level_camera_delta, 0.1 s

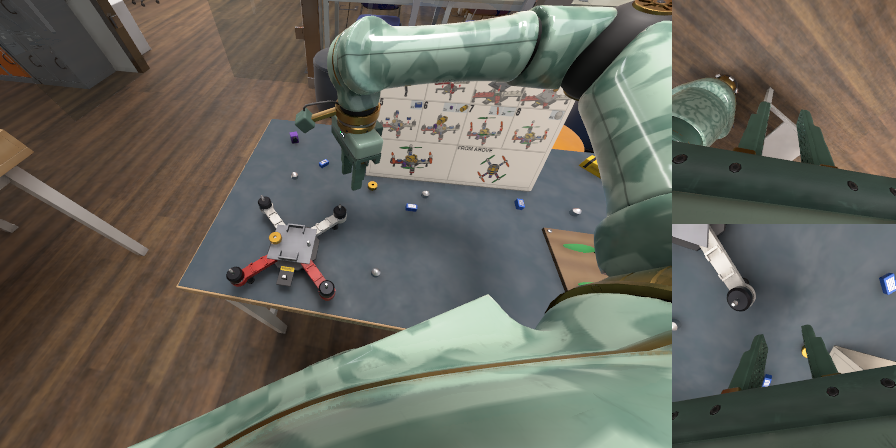R 33 341 338, -1 100 -1, -37 0 93, 39. L -606 318 78, 0 100 0, -37 0 93, 31. Base. Head -20 57. Camera 439, 0 84 54, 100 0 0

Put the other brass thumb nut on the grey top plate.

R545514536501449500500 L500500500500500500500 B500500500
